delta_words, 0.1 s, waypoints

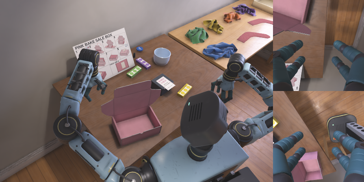R 478 787 720, 0 100 0, 21 0 -98, 55, tips 18 -36 131, 19 36 131, -19 36 131, -19 -35 131. L -155 775 689, 1 100 0, -76 0 -65, 56, tips 18 36 131, 19 -37 131, -19 -36 131, -19 36 131. Base. Camera 1093, 5 73 68, 100 -7 0

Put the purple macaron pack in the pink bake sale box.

R away 1 cw 1 open 1t500500500i500500500m500500500r500499499 L left 1 down 1 away 1 cw 1 open 1t500500500i500500500m500500500r500500500 B516478501
